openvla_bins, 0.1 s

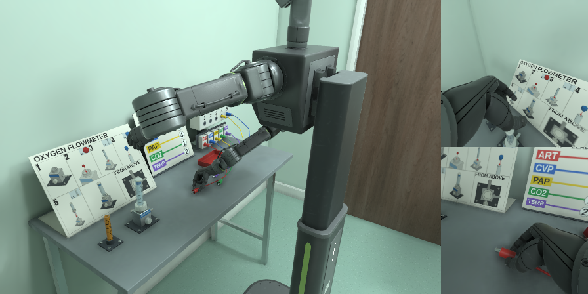R -99 177 1393, -36 93 -7, -78 -26 57, 6, tips 12 26 105, 13 52 106, 5 37 62, -9 34 55, -18 33 50. L -275 -14 1086, -31 47 83, 88 -18 43, 21, tips 13 -16 104, 13 -63 106, 5 -36 62, -8 -34 55, -18 -33 50. Base. Camera 736, 1 -92 -40

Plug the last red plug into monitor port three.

129 120 128 126 134 130 0 129 133 126 129 124 127 128 128 127 128 128 127 128 128 127 128 128 128 128 128 128 67 128 128 128 128 128 128 128 128 128 128 128 128 128 128 128 128 128 128
